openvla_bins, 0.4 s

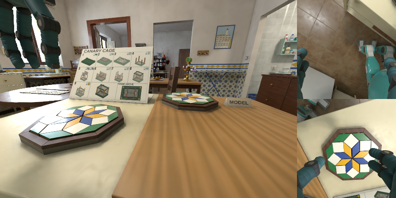R -202 -72 194, 0 96 28, -91 -12 39, 75, tips 0 -46 146, 12 46 147, -12 46 147. L -401 -104 -51, 1 96 27, 95 -9 31, 126, tips 0 75 145, 12 -74 147, -12 -74 147. Base. Head -19 16. Camera 154, 0 -96 -27

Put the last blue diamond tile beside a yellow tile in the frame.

127 128 127 128 128 128 151 128 128 128 128 128 128 128 128 128 128 128 128 128 128 128 255 128 128 128 128 128 128 128 128 128 128 128 128 128 128
